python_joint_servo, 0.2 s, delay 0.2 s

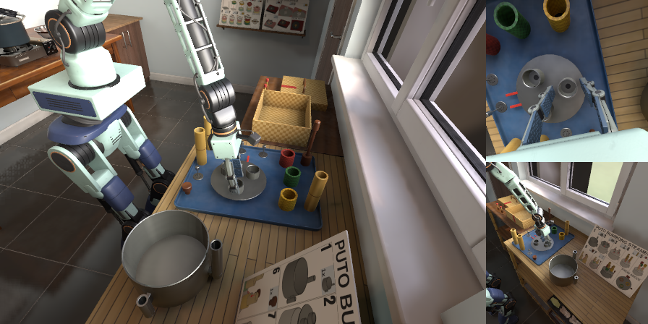R joints 12 45 -7 107 30 19 -47, 537 -134 60, 20 2 -98, 6 -100 -1, 62. Torso joints 404. Base. Camera 634 -643 586, -12 75 -66, 98 20 6
arm.servo_j([0.206, 0.791, -0.118, 1.873, 0.516, 0.329, -0.815])
arm.gripper.move(0.062)
torso.move(0.404)
base.move(0.000, 0.000, 0.000)

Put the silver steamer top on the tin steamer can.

arm.servo_j([0.222, 0.820, -0.098, 1.868, 0.522, 0.300, -0.826])
